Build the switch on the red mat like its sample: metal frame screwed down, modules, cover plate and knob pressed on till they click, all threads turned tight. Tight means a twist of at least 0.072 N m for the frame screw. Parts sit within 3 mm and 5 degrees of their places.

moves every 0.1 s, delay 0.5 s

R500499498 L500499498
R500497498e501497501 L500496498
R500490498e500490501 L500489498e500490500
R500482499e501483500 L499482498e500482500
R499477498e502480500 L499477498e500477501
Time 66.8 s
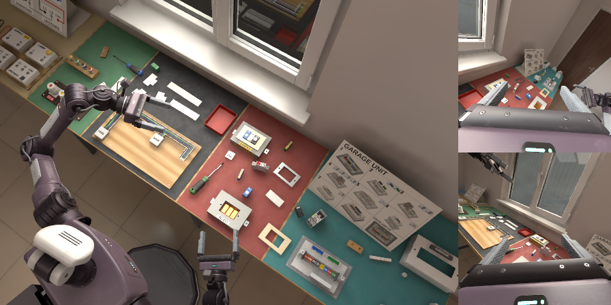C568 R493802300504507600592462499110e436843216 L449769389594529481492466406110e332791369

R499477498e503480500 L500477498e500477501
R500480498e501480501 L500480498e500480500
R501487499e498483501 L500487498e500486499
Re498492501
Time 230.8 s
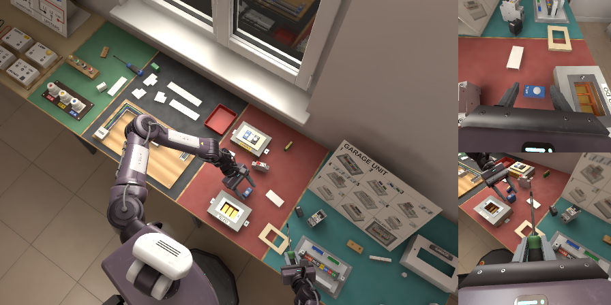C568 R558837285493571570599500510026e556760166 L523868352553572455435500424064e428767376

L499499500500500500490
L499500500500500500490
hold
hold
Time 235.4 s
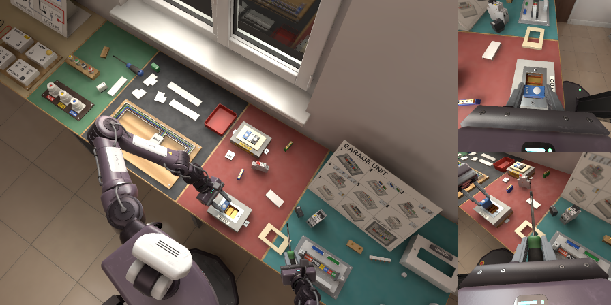C568 R558838285493571570599500510026e556760166 L499860335558572461444500417042e400762372

L499505499
L499505500
L499504500
L499503500
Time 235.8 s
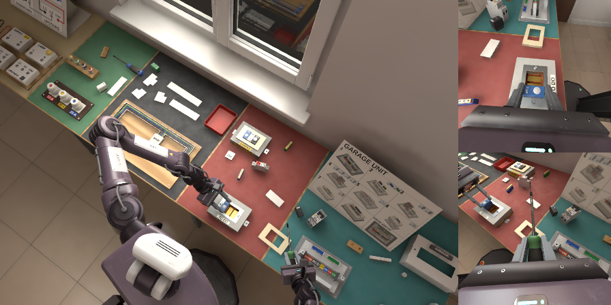C568 R558838285493571570599500510026e556760166 L499862335558572461444500417042e401763372

hold
hold
L499505500
L499508500
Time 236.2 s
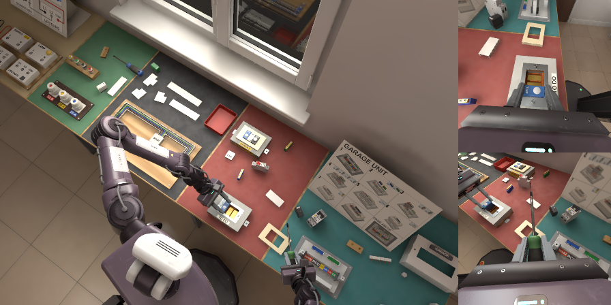C568 R558837285493571570599500510026e556760166 L499864335558571461443500418042e402764372

L499510499
L499513499500500501500
L499515500
L499516499
hold
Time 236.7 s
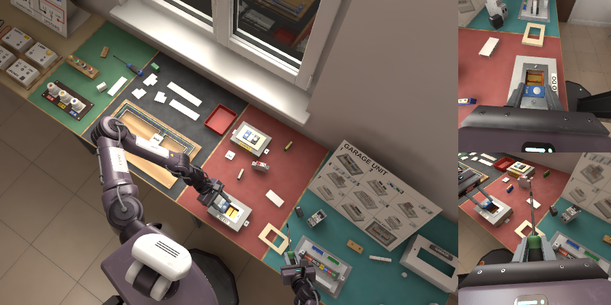C568 R558837285493571570599500510026e556760166 L499864335558571460443500417042e402764372

hold
hold
L499506499
L499498499501500503515e495502498
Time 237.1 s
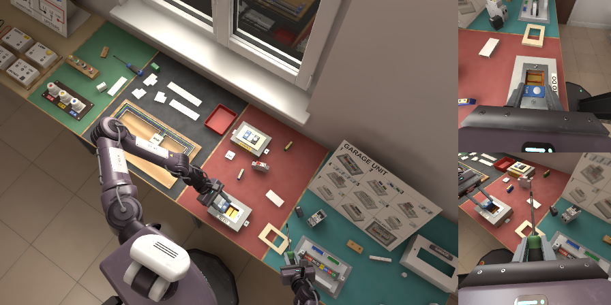C568 R557837285493571570599500510026e556760167 L499864335559570460443500418042e403765372

L499496499
hold
hold
L498497499
L499492500
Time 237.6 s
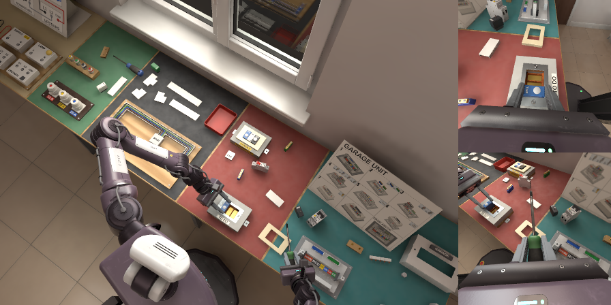C568 R558838285493571570599500510026e556760166 L499864335559570460443500418042e403765372

L500485500
L500476500500499500500
L500467502500498500500
L501464513500491500500
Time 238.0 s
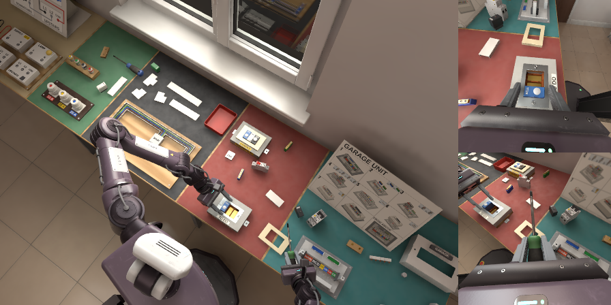C568 R558837285493571570599500510026e556760166 L499863335558571460443500418057e401765372

L503465524500483500500
L503470527500481500500
L503476525500483499500
L502484519500487499500
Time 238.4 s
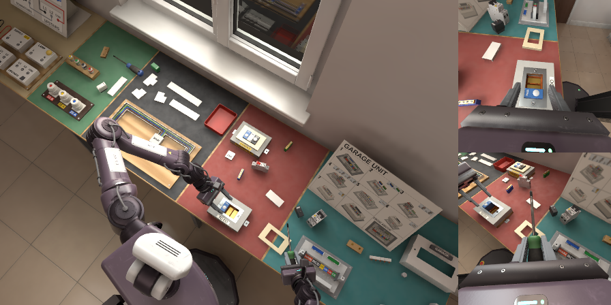C568 R558838285493571570599500510026e556760166 L499855335558571461444500417057e395762370

L501490513500491500500
L500494506
L499498501500499500500
L499500499
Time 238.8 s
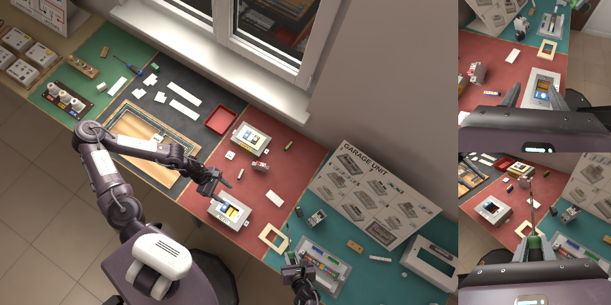C568 R558837285493571570599500510026e556760166 L500842344565572474462500407057e387759366

hold
hold
hold
B500501500
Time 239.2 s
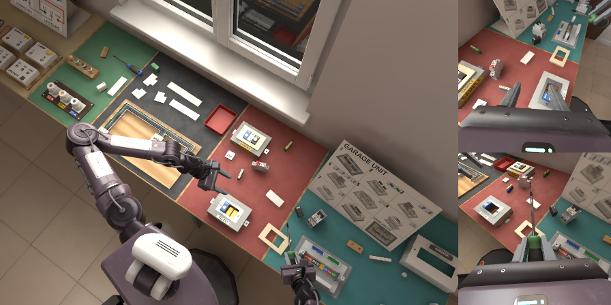C568 R558838285493571570599500510026e556760166 L501837350568571483476500403057e384758363

B499505500
B498510500
B497515500
B496521500
B495526500
B494530500
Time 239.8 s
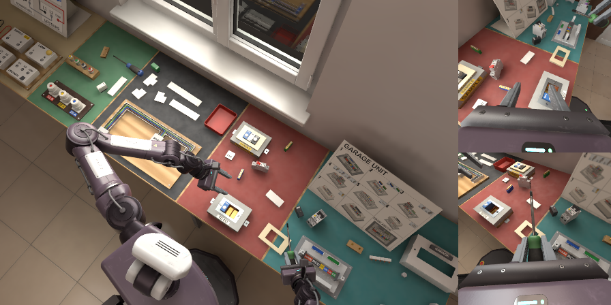C568 R558838285493571570599500510026e555760167 L501837350568571483476500403057e383758364

B492535500
B492539500
B491543499
B491547499
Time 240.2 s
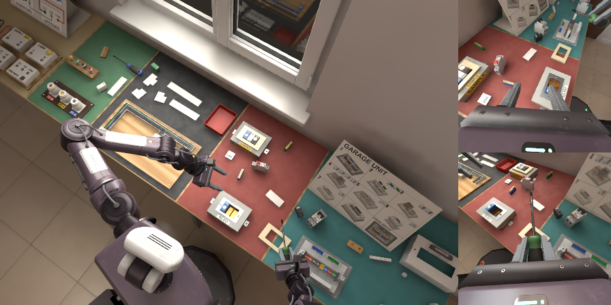C568 R552838290493571570599500510026e551760170 L495837355568571483476500403057e379758367

B490551500
B489554500
B488557500
B488559500
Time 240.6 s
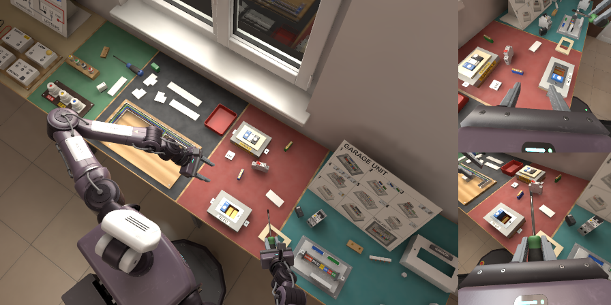C568 R539837300493571570599500510026e538760180 L482837365568571483476500403057e366758377

B487562500
B487564499
B487565499
B487566500
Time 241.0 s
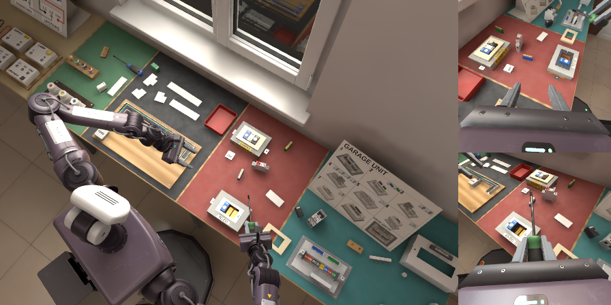C568 R520838314493571570599500510026e520760193 L463837379568571483476500403057e348758391

B486567500
B486568500
B486568499
B486567499
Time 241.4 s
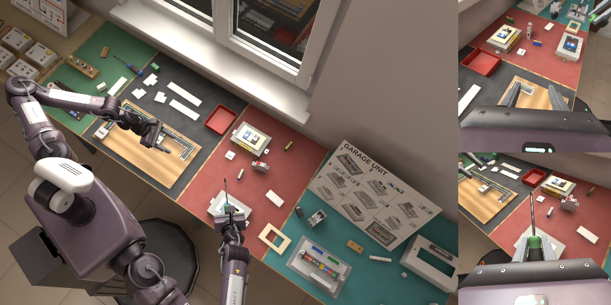C568 R494837333493571570600500510026e492760215 L438837399568571483476500403057e320758413

B487566500
B487564500
B487563500
B488561500
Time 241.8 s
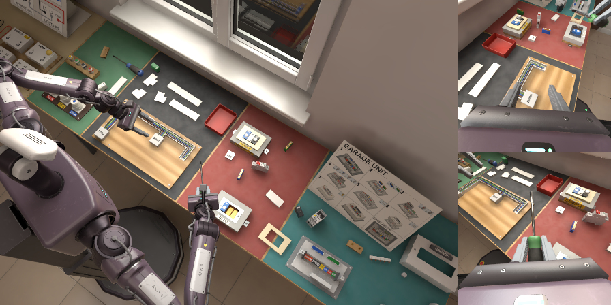C568 R473838350493571570600500510026e473760229 L416837415568571483476500403057e302758427

B488558500
B489555499
B489552499
B490549500
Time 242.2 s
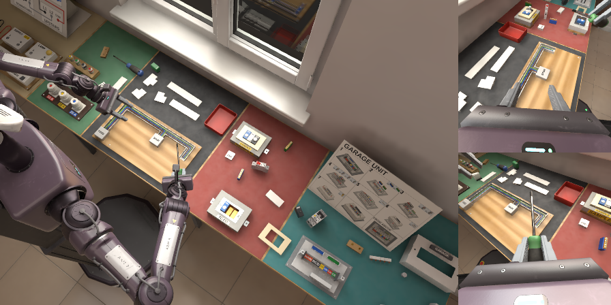C568 R449838368493571570600500510026e450760247 L393837433568571482475500403057e279758445

B491546500
B492542500
B492537500
B493532500
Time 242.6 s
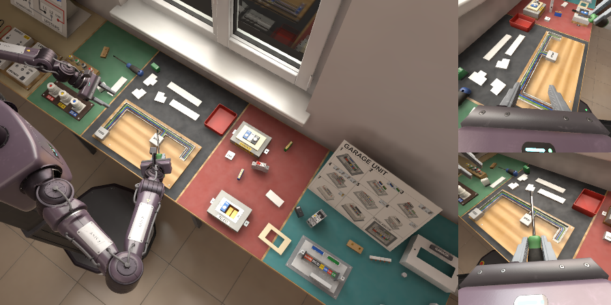C568 R428837384493571570600500510026e428760263 L372837449568571482475500403057e258758461

B495528499
B496523499
B496518500
B497512500
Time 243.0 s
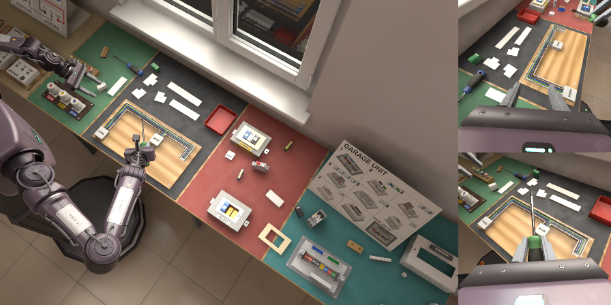C568 R411837398493571570600500510026e408760278 L355837463568571482475499403057e238758477

B498507500
hold
hold
hold
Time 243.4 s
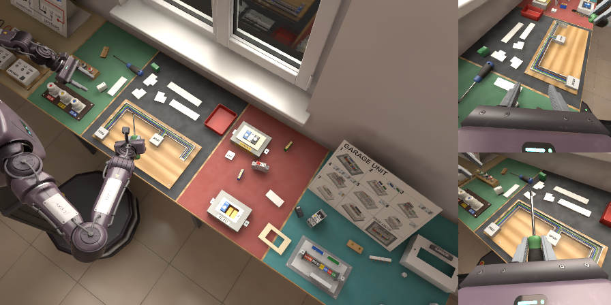C568 R403837404494571570600500510026e400760285 L346837470568571482475500403057e229758484

hold
hold
L498500501500501500505
L498503504500505500500
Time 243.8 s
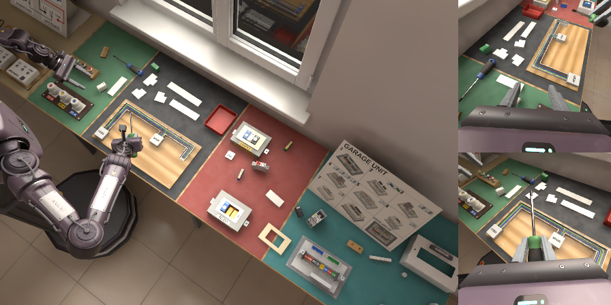C568 R401837405493571570600500510026e398760286 L345837470568571482475500403057e228758485

L499507509500509500512
L499513514500515500500
L498518520501520500505
L497522525501525501500
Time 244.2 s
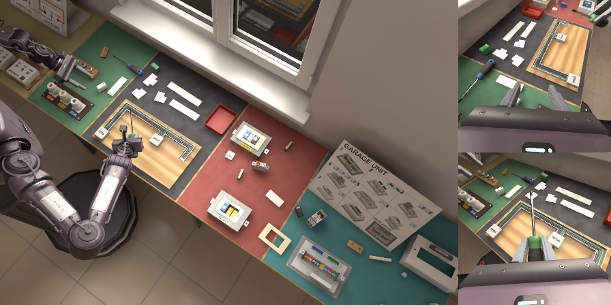C568 R401837405493571570600500510026e398760286 L345837470568571482475500403057e228758485

L497523527501527501500
L497520525501524501500
L497516520501519501500
L498510513501513500500
